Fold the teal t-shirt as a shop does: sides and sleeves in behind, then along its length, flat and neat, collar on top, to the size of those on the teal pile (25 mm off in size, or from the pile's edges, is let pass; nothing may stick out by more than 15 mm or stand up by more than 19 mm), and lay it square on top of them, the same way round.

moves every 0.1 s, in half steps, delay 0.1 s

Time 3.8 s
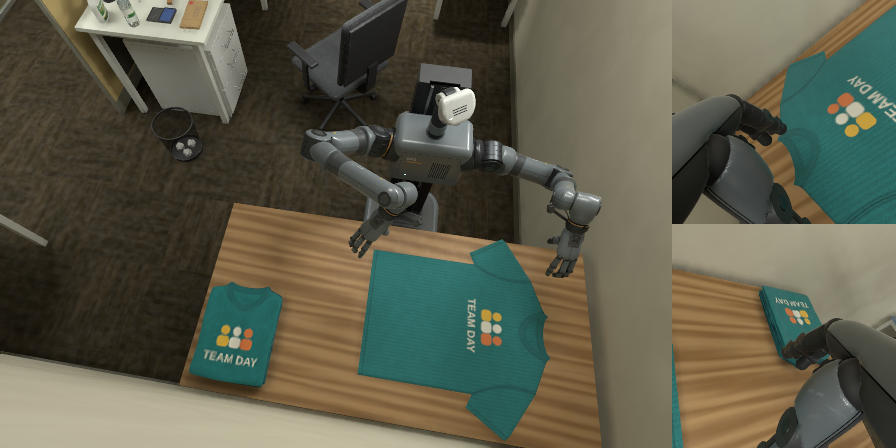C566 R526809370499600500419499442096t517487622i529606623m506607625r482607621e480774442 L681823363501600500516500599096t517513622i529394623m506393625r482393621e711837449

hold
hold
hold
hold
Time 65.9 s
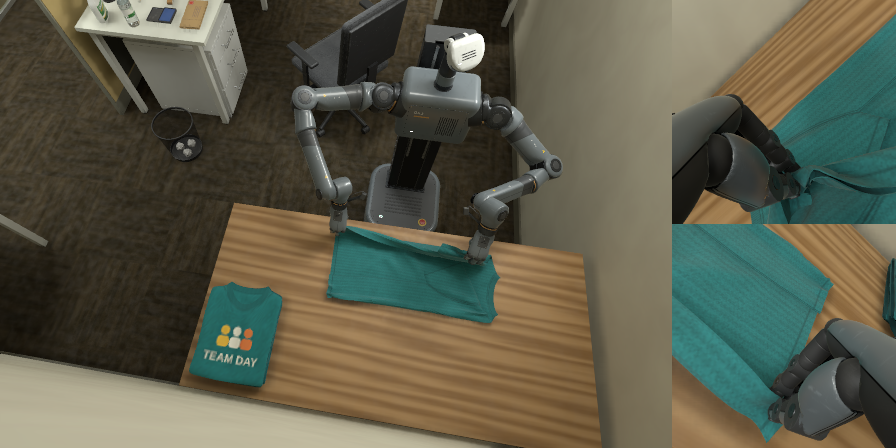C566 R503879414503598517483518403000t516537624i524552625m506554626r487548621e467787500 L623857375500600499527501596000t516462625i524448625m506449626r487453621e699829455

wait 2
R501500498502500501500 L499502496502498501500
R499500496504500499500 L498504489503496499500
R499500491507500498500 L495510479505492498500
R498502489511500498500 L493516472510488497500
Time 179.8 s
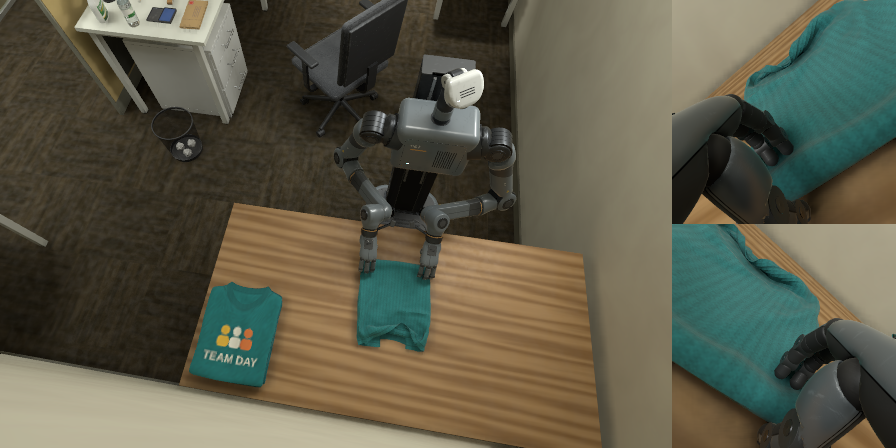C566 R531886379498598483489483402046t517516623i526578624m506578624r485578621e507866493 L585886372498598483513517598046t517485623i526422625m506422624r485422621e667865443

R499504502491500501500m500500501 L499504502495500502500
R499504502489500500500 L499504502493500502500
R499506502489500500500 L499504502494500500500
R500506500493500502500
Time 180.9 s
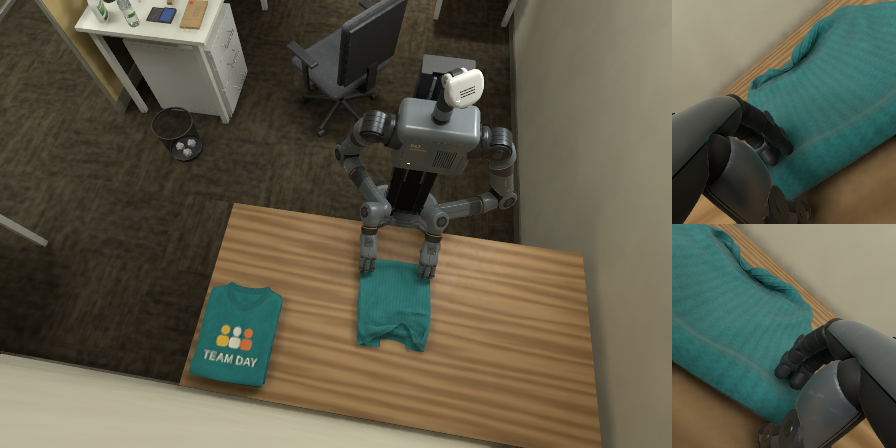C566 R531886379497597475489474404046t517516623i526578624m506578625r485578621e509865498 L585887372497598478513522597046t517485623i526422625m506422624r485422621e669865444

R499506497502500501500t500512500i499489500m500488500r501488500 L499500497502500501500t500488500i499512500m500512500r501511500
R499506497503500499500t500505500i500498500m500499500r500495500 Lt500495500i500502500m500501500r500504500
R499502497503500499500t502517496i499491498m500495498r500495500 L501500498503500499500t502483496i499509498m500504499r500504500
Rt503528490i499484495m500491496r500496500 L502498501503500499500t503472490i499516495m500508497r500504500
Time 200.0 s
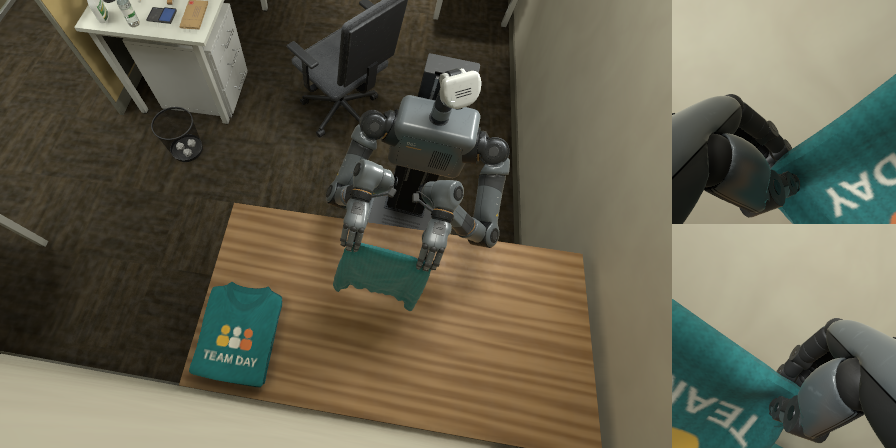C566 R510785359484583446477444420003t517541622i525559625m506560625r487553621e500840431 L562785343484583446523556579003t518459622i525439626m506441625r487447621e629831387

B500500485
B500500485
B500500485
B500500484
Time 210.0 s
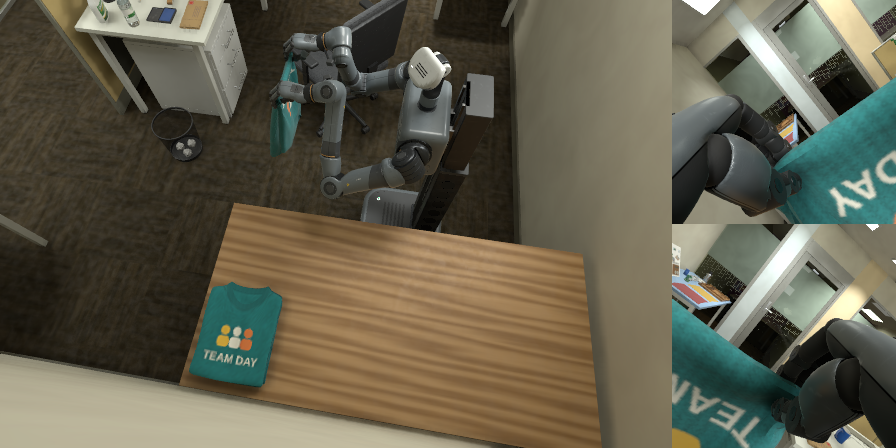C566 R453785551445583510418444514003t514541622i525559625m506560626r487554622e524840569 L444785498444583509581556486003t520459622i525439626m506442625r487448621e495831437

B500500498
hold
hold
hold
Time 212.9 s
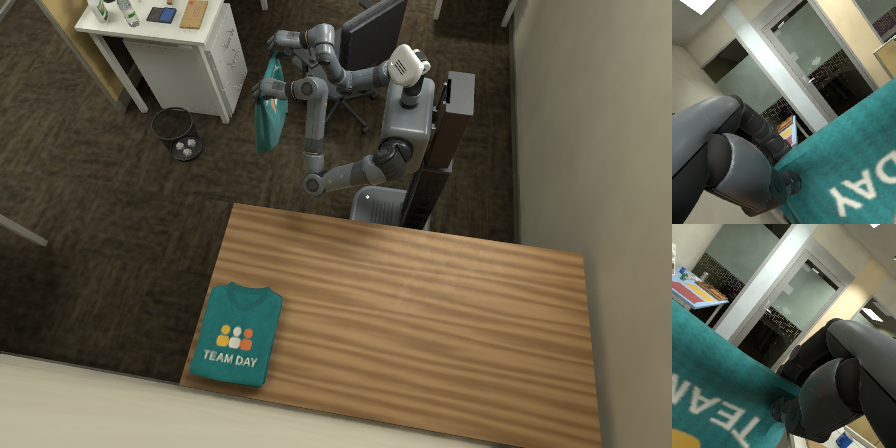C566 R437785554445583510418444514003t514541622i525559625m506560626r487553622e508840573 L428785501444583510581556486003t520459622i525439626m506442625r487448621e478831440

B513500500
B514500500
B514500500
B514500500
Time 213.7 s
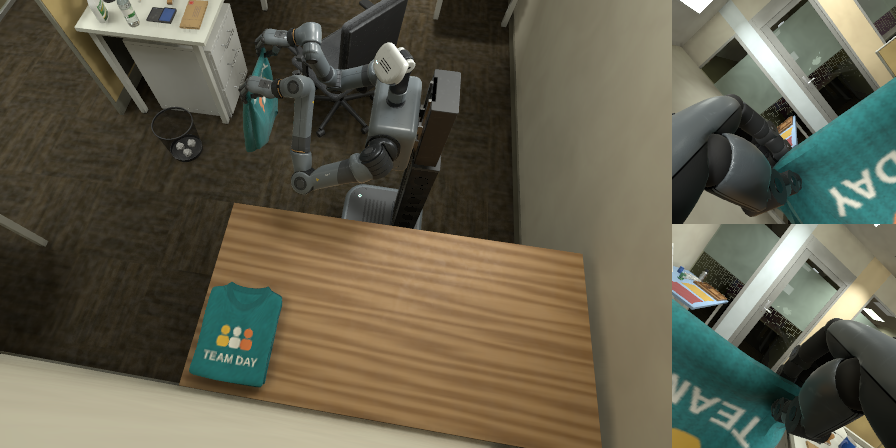C566 R426785556445583510418444514003t514541622i525559625m506560626r487553622e496840575 L416785503444583510581556486003t520459622i525439626m506442625r487448621e467831442

B515500500
B516500500
B516500500
B516500501
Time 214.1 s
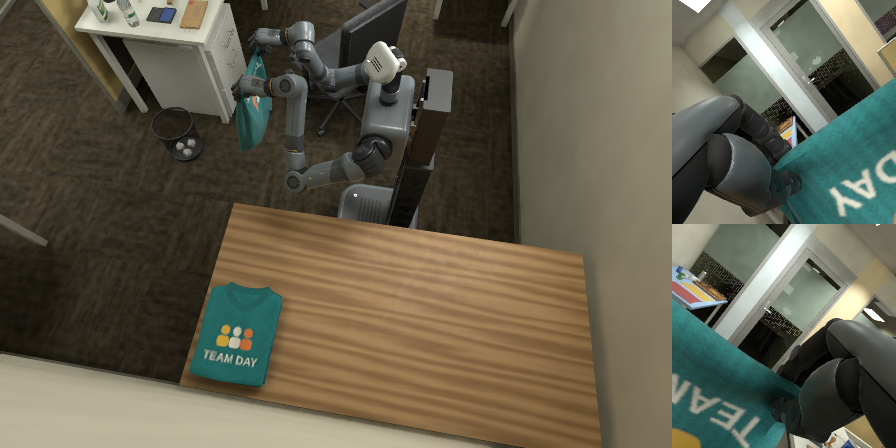C566 R419785558445583510418444514003t514541622i525559625m506560626r487553622e490840576 L409785504444583510581556486003t520459622i525439626m506442625r487448621e460831443

B517500501
B517500500
B517500500
B517500500
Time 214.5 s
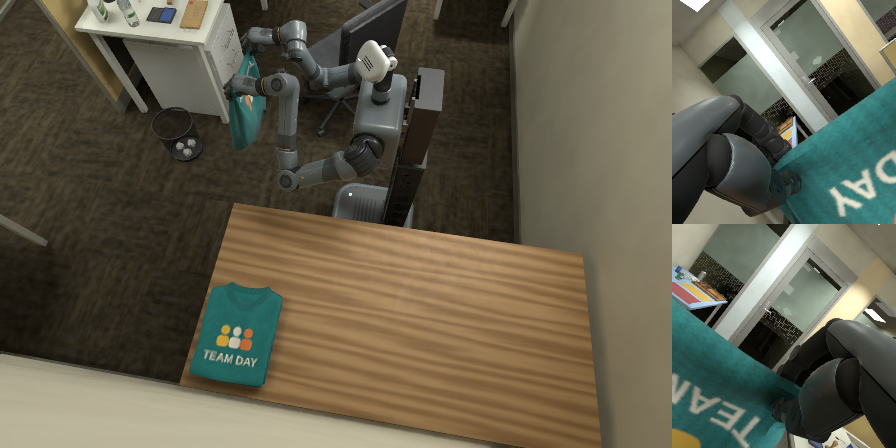C566 R412785559445583510418444514003t514541622i525559625m506560626r487553622e482840577 L402785505444583510581556486003t520459622i525439626m506442625r487448621e453831444

B517500500
B517500500
B517500500
B518500500
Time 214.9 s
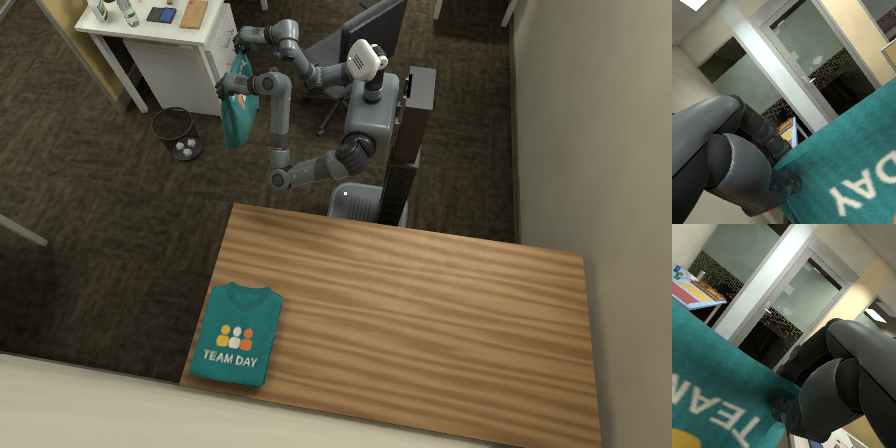C566 R404785560445583510418444514003t514541622i525559625m506560626r487553622e475840578 L395785507444583510581556486003t520459622i525439626m506442625r487448621e446831446

B518500500
B518500500
B517500500
B518500500
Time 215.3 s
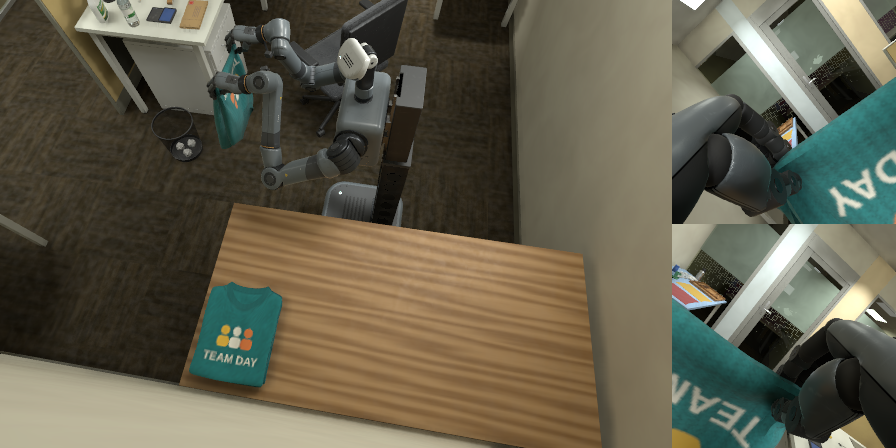C566 R396785561445583510418444514003t514541622i525559625m506560626r487553622e467840580 L387785508445583510581556486003t520459622i525439626m506442625r487448621e438831447

B518500500
B518500500
B517500500
B517500500
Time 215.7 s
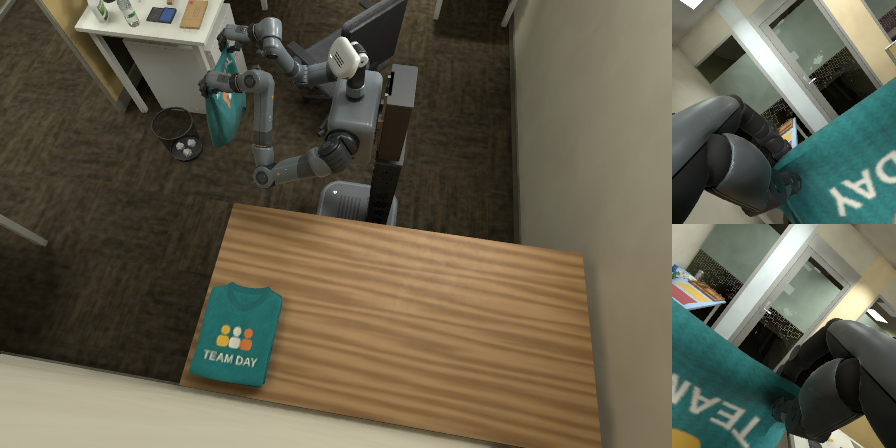C566 R389785562445583510418444514003t514541622i525559625m506560626r487553622e460840581 L379785509444583510581556486003t520459622i525439626m506442625r487448621e430831448

B518500500
B518500500
B517500500
B517500500
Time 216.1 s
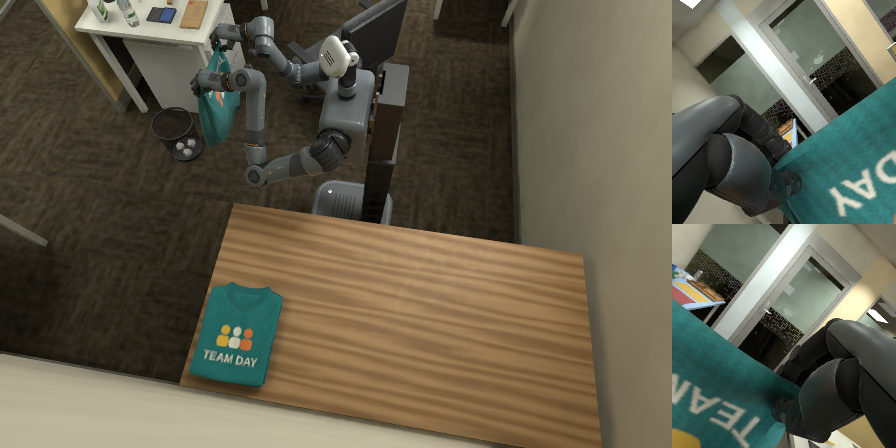C566 R381785564445583510418444514003t514541622i525559625m506560626r487553622e452840582 L372785510444583510581556486003t520459622i525439626m506442625r487448621e423831450

B517500500
B517500500
B517500500
B517500500
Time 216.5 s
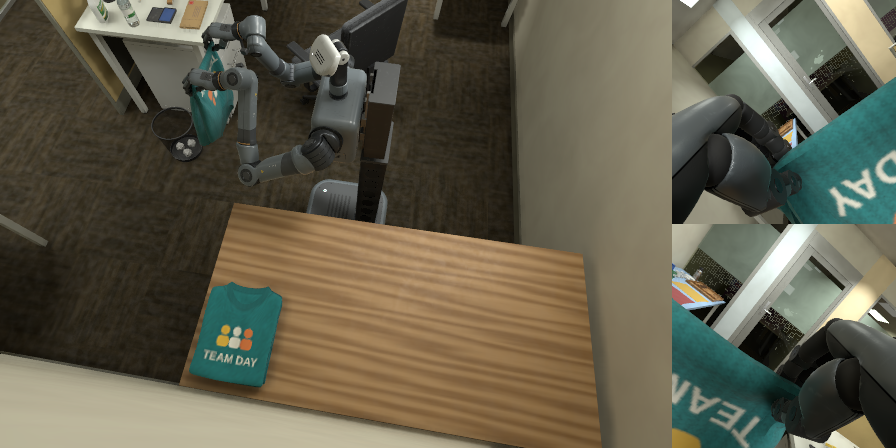C566 R374785565445583510418444514003t514541622i525559625m506560626r487553622e445840583 L365785512444583510581556486003t520459622i525439626m506442625r487448621e415831451

B517500500
B517500500
B516500500
B515500500
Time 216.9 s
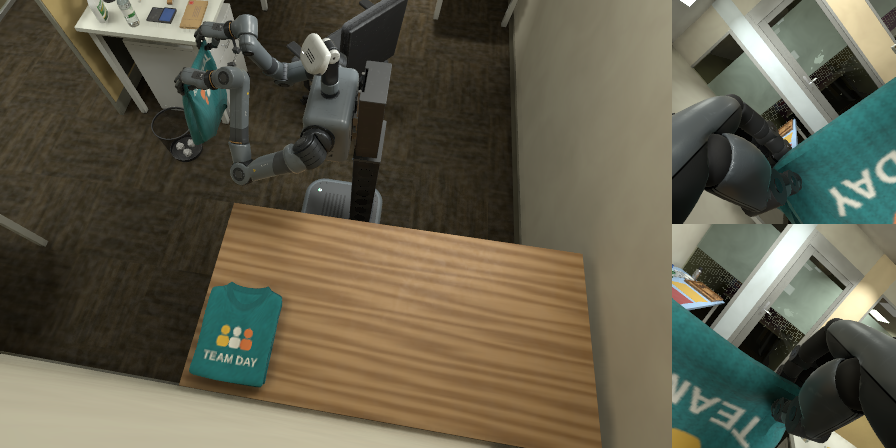C566 R367785566445583510418444514003t514541622i525559625m506560626r487553622e437840585 L357785513444583510581556486003t520459622i525439626m506442625r487448621e408831452

B515500500
B516500500
B515500500
B515500500
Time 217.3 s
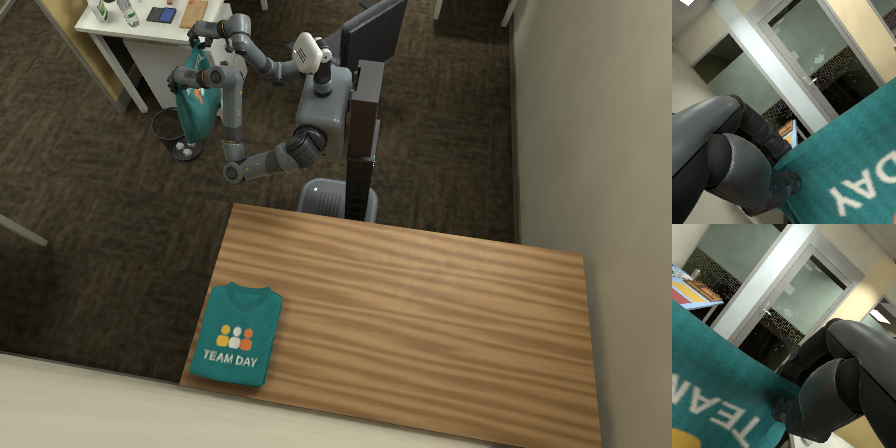C566 R360785567445583510418444514003t514541622i525559625m506560626r487553622e431840586 L351784514444583510581556486003t520459622i525439626m506442625r487448621e401831453

B514500500
B514500500
B514500500
B514500500
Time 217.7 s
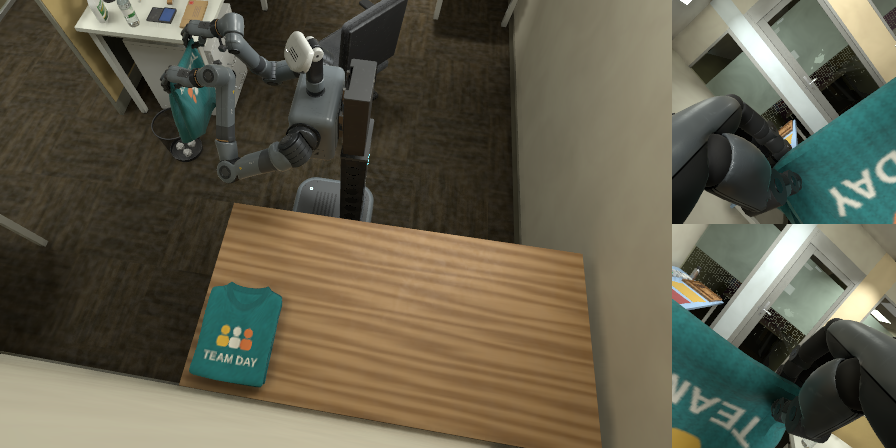C566 R354785568445583510418444514003t514541622i525559625m506560626r487553622e425840587 L344785515444583510581556486003t520459622i525439626m506442625r487448621e395831454

B513500500
B513500500
B513500500
B512500500
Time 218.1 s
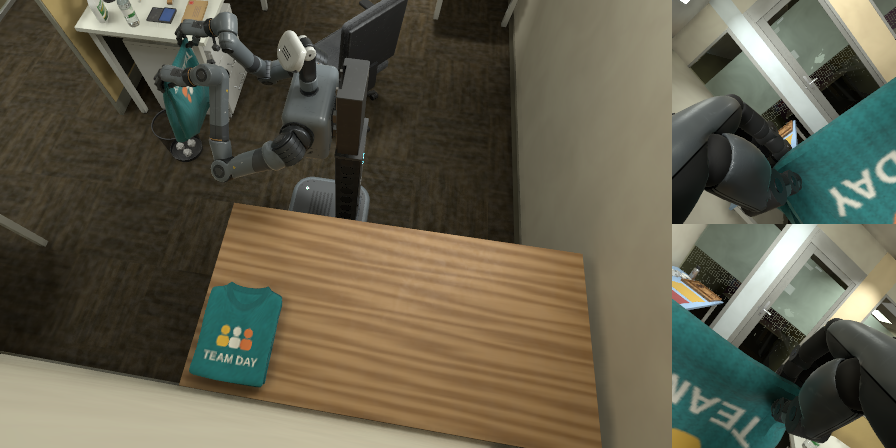C566 R348785569445583510418444514003t514541622i525559625m506560626r487553622e419840588 L338785516445583510581556486003t520459622i525439626m506442625r487448621e390831455

B511500500
B511500500
B511500500
B510500500
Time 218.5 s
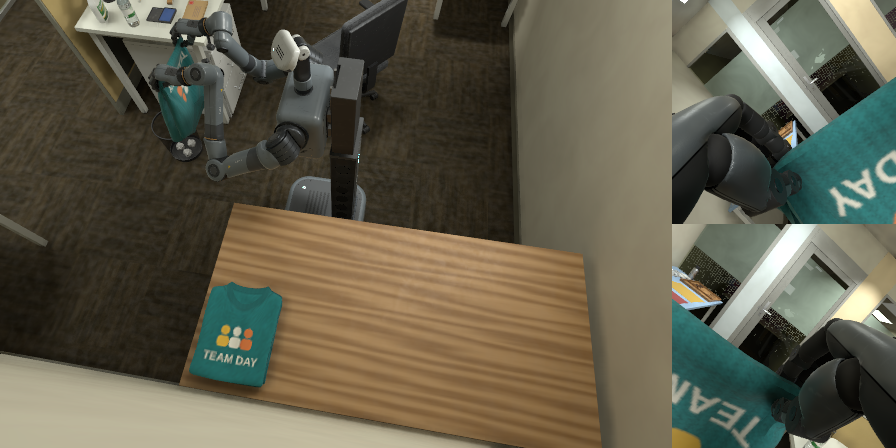C566 R343785570445583510418444514003t514541622i525559625m506560626r487553622e414840589 L334785517444583510581556486003t520459622i525439626m506442625r487448621e384831456

B510500500
B509500500
B509500500
B508500500
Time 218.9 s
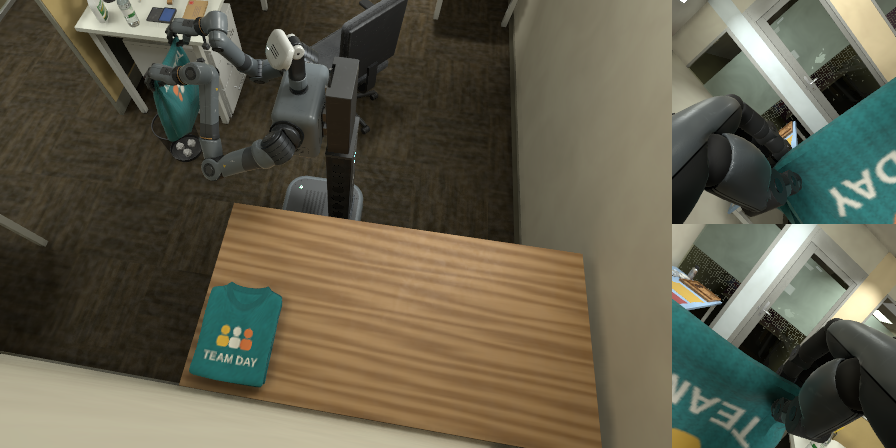C566 R339785571445583510418444514003t514541622i525559625m506560626r487553622e410840589 L329785518444583510581556486003t520459622i525439626m506442625r487448621e380831457

B508500500
B507500500
B507500500
B507500500
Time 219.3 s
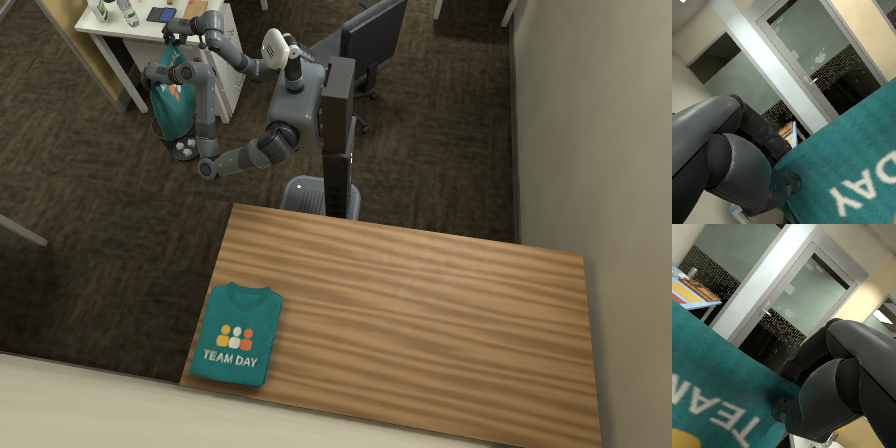C566 R335785571445583510418444514003t514541622i525559625m506560626r487553622e406840590 L326785518444583510581556486003t520459622i525439626m506442625r487448621e377831457

B506500500
B505500500
B505500500
B504500500
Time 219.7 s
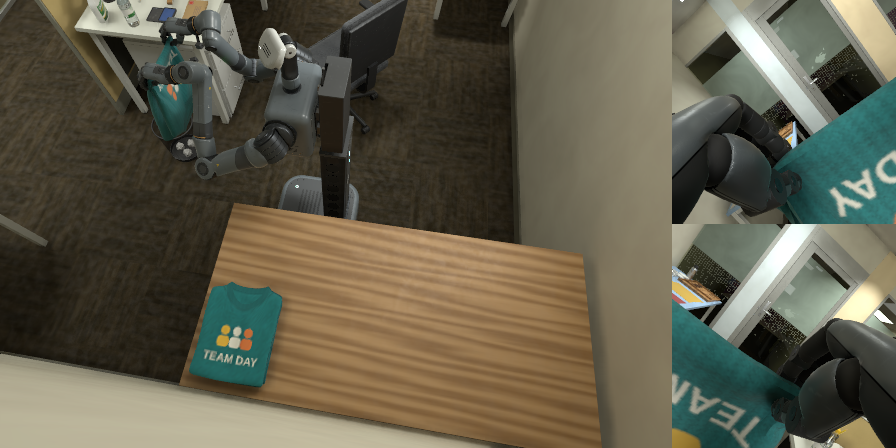C566 R333785572445583510418444514003t514541622i525559625m506560626r487553622e404840590 L323785519445583510581556486003t520459622i525439626m506442625r487448621e374831458

B503500500
B503500500
B503500500
B502500500
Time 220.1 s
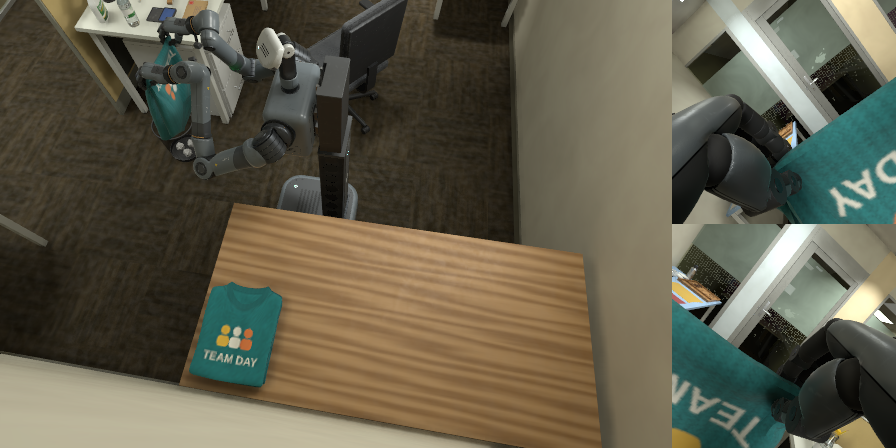C566 R331785572445583510418444514003t514541622i525559625m506560626r487553622e402840591 L322785519444583510581556486003t520459622i525439626m506442625r487448621e373831458

B502500500
hold
hold
hold
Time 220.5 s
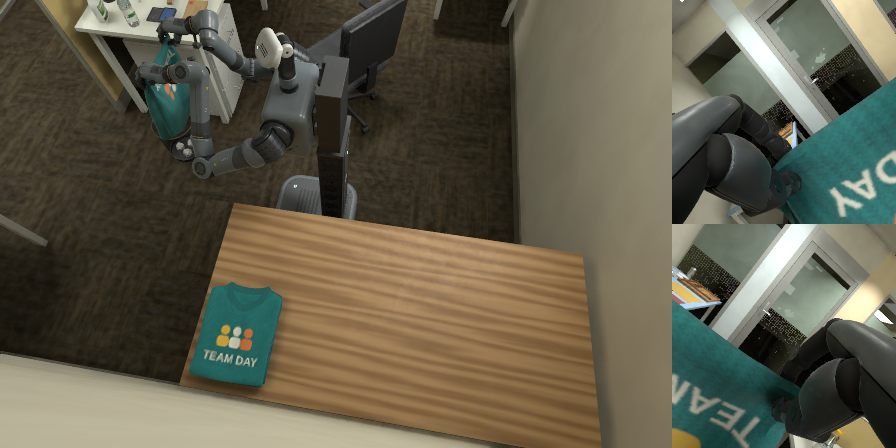C566 R330785572445583510418444514003t514541622i525559625m506560626r487553622e401840591 L321785519444583510581556486003t520459622i525439626m506442625r487448621e372831458

B500500501
hold
B500500503
B500500503
B500500504
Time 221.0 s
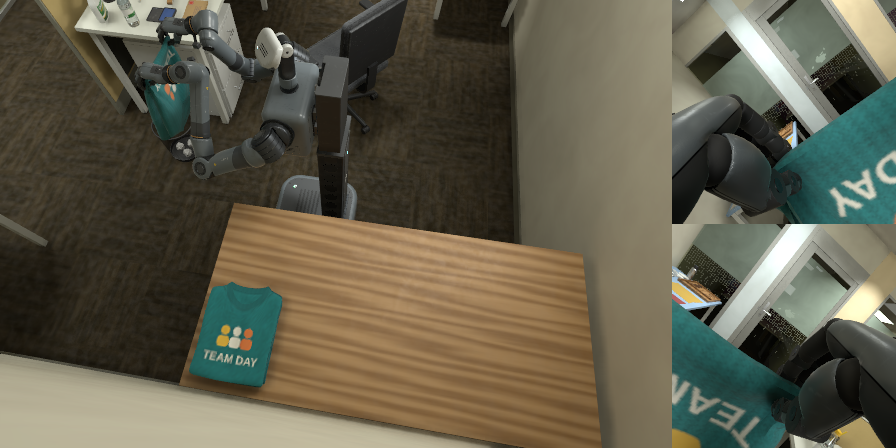C566 R330785572445583510418444514003t514541622i525559625m506560626r487553622e401840591 L321785519444583510581556486003t520459622i525439626m506442625r487448621e372831458

B500500505
B500500506
B500500506
B500500506
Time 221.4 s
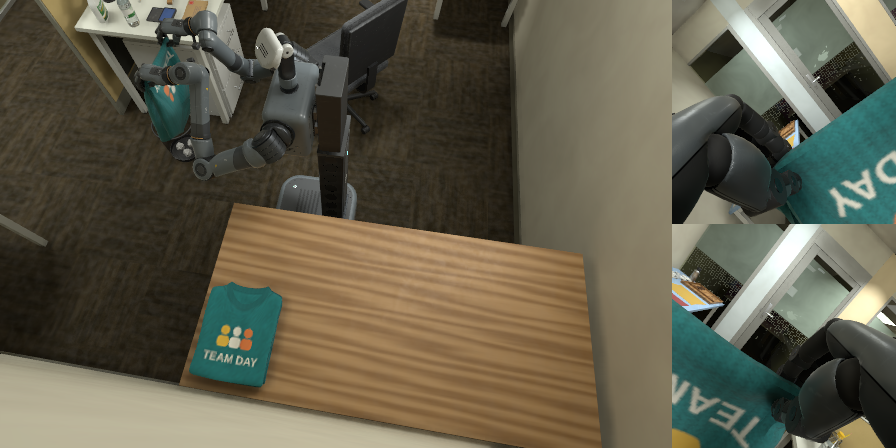C566 R329785570445583509418444513003t514541622i525559625m506560626r487553622e400840590 L321785517444583509582556487003t520459622i525439626m506442625r487448621e373831457

B500500506
B500500507
B500500508
B500500508
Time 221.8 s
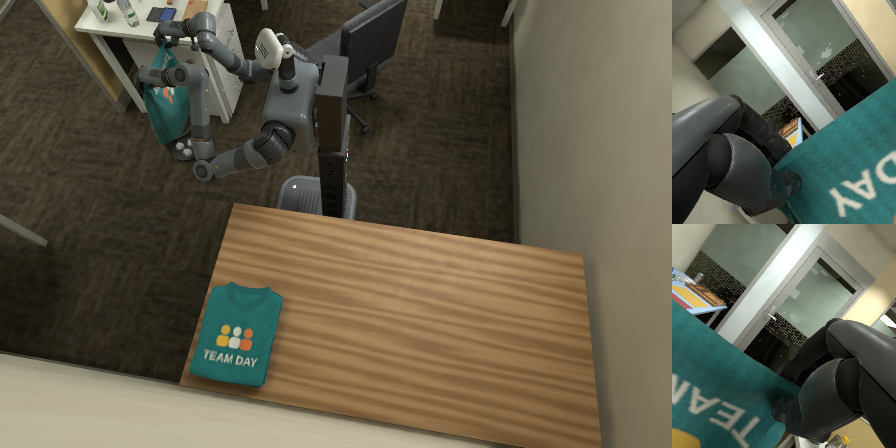C566 R328785568445583508418444511003t514541622i525559625m506560626r487553622e398840588 L321785514444583508582556489003t520459622i525439626m506442625r487448621e374831455

B500500509
B500500509
B500500510
B500500511
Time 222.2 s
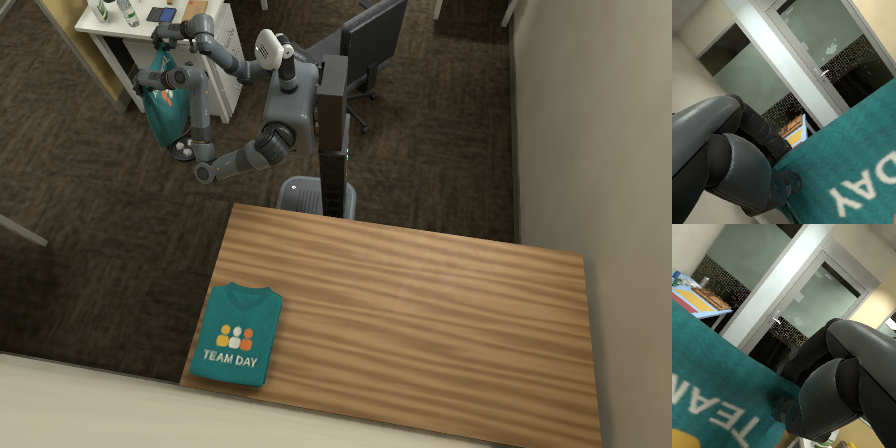C566 R327785564444583506418444509003t514541622i525559625m506560626r487553622e396840587 L320785510444583506582556491003t520459622i525439626m506442625r487448621e375831452

B500500512
B500500512
B500500512
B500500512
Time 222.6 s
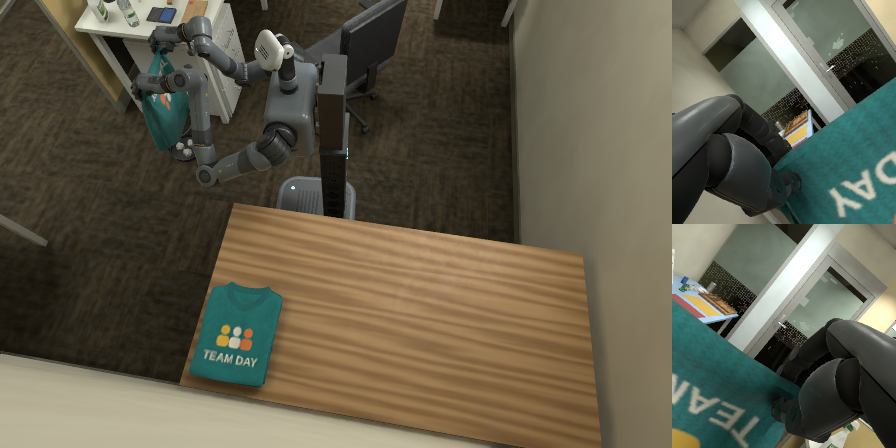C566 R325785559444583505417444506003t515541622i525559625m506560626r487553622e394840584 L320785505444583504582556494003t520459622i525439626m506442625r487448621e377831449

B500500513
B500500514
Lt502472486 B500500515
B500500515
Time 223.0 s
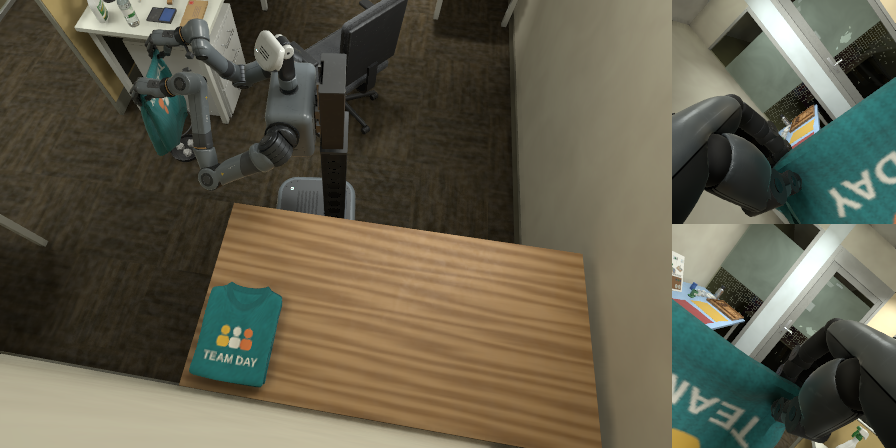C566 R323785553444583502417444503003t515541622i525559625m506560626r487553621e391840581 L321785499444583502583556497003t520459622i525439626m506442625r487448621e379831446

B500500516
B500500516
B500500517
B500500517
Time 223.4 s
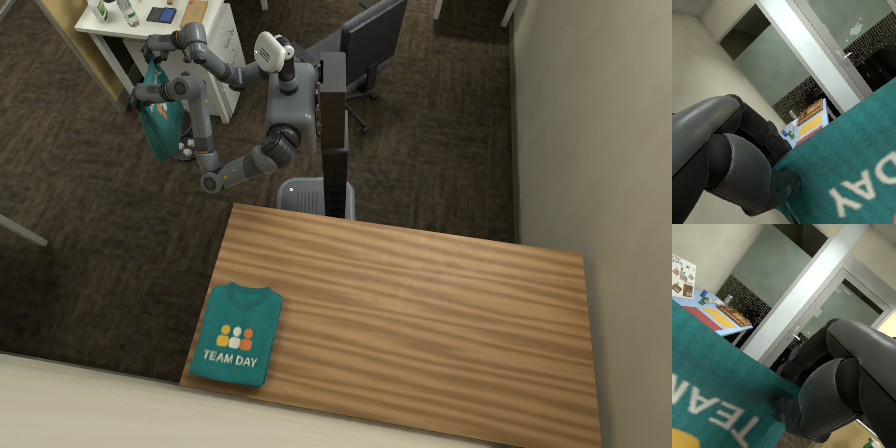C566 R321785547444583500417444499003t515541622i525559625m506560626r487553621e387840577 L321785492444583499583556501003t520459622i525439626m506442625r487448621e382831442

B500500517
B500500518
B500500518
B500500519
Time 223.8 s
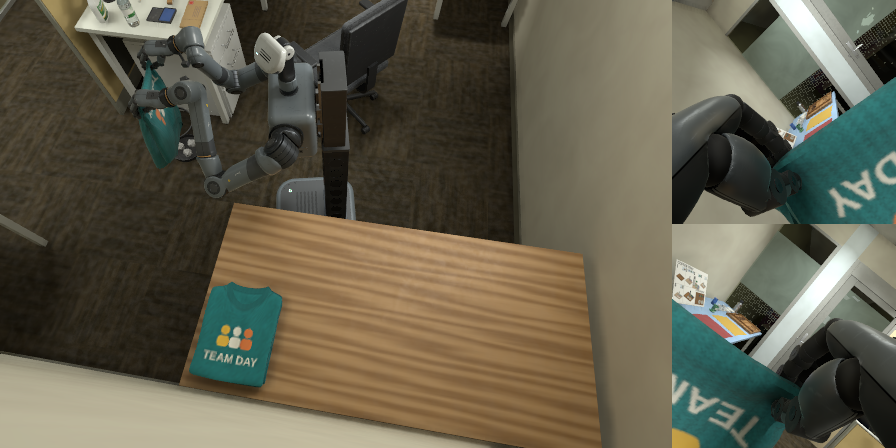C566 R319785539444583497417444495003t515541622i525559625m506560626r487553621e384840573 L322785485444583497582556505003t520459622i525439626m506442625r487448621e386831437

B500500519
R501498498 B500500520
B500500520
B500500520
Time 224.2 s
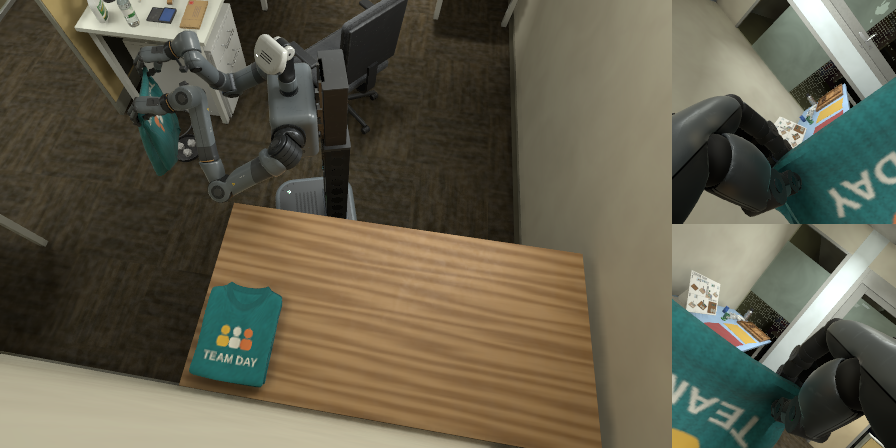C566 R317785530444583494418444490003t515541622i525559625m506560626r487553621e380840568 L324785476444583493582556510003t520459622i525439626m506442625r487448621e390831433

B500500521
B500500522
B500500522
B500500521
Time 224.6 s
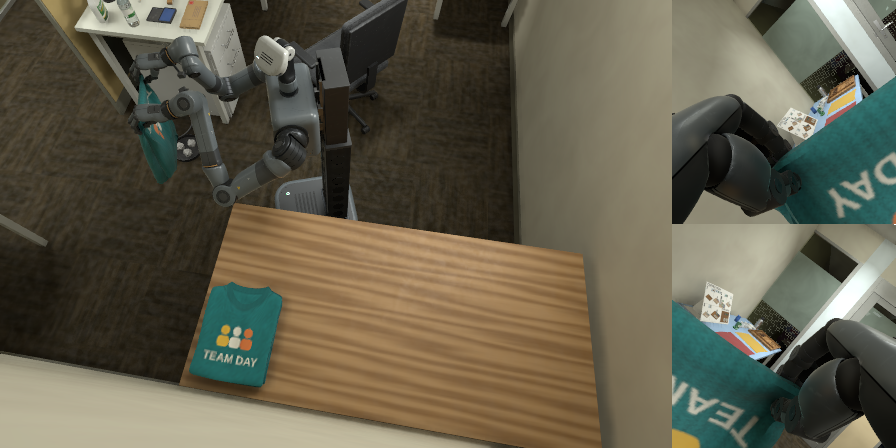C566 R316785520445583490419444484003t515541622i525559625m506560626r487553621e376840562 L326785467445583490581556515003t519459622i525439626m506442625r487448621e395831428

B500500522
Li498523491 B500500523
B500500523
B500500523
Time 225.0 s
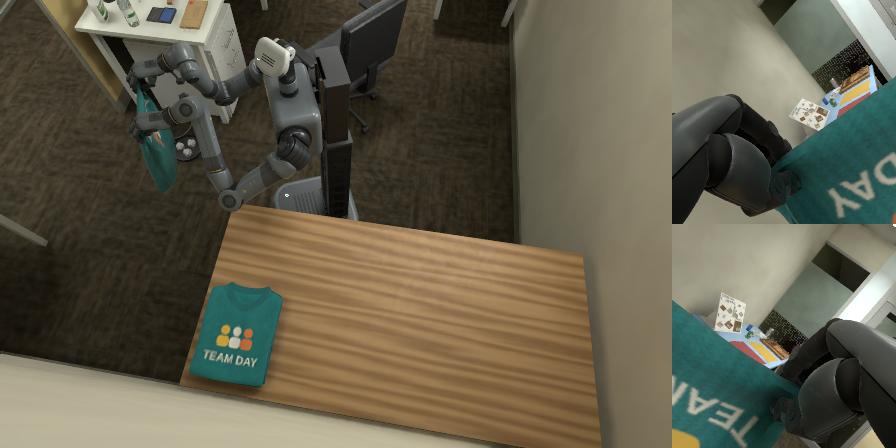C566 R316785510446583486420444479003t515541622i525559625m506560626r487553621e373840556 L329785458445583486580556521003t519459622i525439626m506442625r487448621e401831424

Lt502471485i498523490r500501500 B500500523
B500500524
B500500524
B500500524
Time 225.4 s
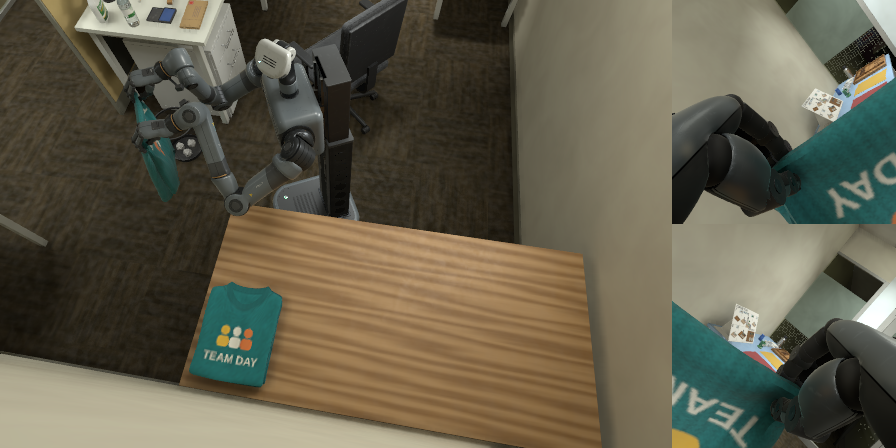C566 R316785500447583483421444473003t515541622i525559625m506560626r487553621e370840550 L333785448447583482578556526003t519459622i525439626m506442625r487449621e407831419

B500500524
B500500524
B500500525
B500500525
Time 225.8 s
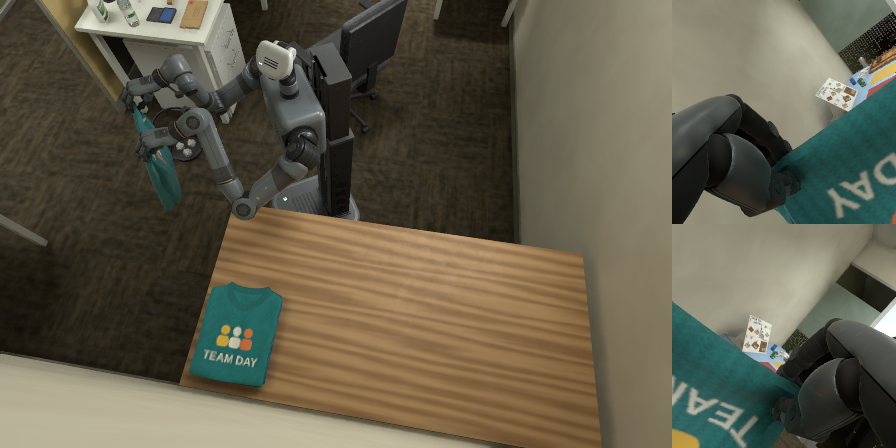C566 R317785489448583479424444468003t515541622i525559625m506560626r487553621e367840542 L338785439448583478576556532003t519459622i525439626m506442625r487449621e414831415

B500500525
B500500525
B500500525
B500500525
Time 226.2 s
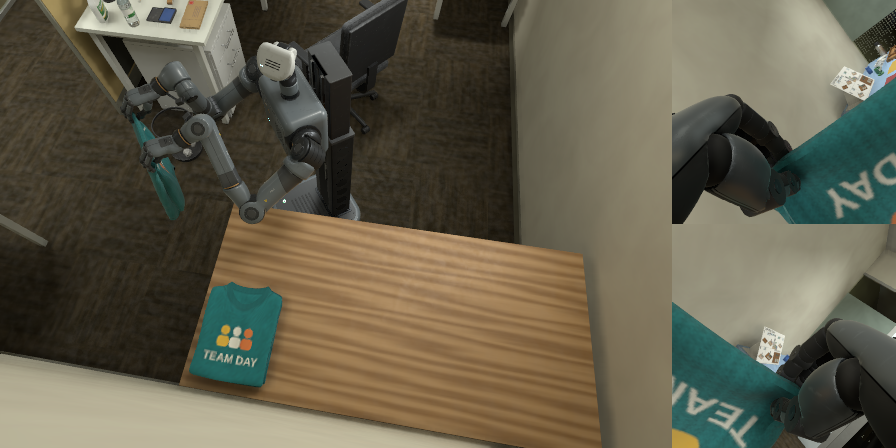C566 R319785477450583475426444462003t516541622i525559625m506560625r487553621e364840535 L343785429450583474573556538003t518459622i525439626m506442625r487449621e421831411

B500500525
B500500526
L503500499 B500500526
B500500526
